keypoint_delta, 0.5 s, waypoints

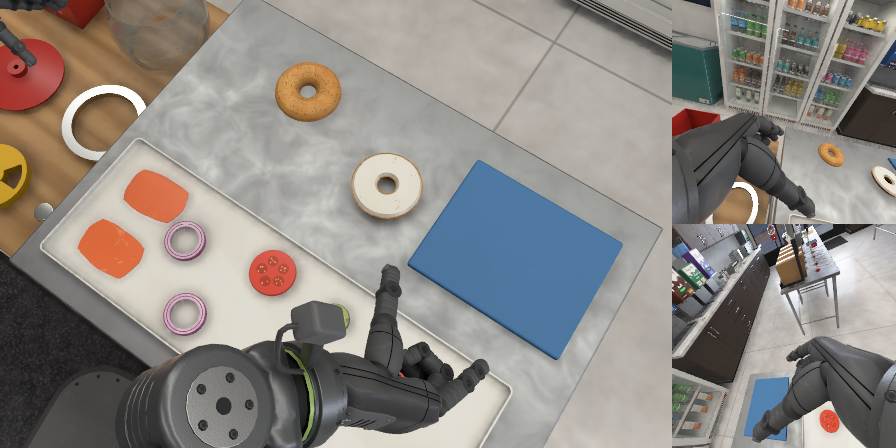R 67 478 98, 44 49 75, 69 35 -64, 61, tips 13 -11 103, 13 89 104, 5 36 62, -9 33 56, -18 33 50. L -366 647 500, 75 63 -21, -19 -10 -98, 81, tips 13 10 103, 18 -89 104, 3 -89 105, -11 -90 102, -24 -88 86. Base. Camera 1765, -1 94 35, 100 1 0

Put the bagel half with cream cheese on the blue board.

R469586609526330496389431608t500500500i500500500m500500501r500500500l500500500 L500500500 B500500500
